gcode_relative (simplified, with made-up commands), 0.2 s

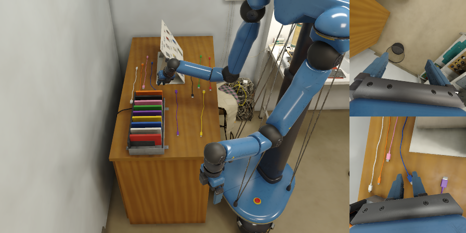R 416 -562 832, 16 -52 -84, -98 4 -21, 25. L 565 297 928, 0 0 -100, 0 100 0, 94. Base. Camera 945 822 1915, -30 -67 -68, -91 42 -1

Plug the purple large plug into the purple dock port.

T1 G91 G1 X-3.9 Y0.3 Z1.0 A1.4 B-3.2 C-7.4 S24.6
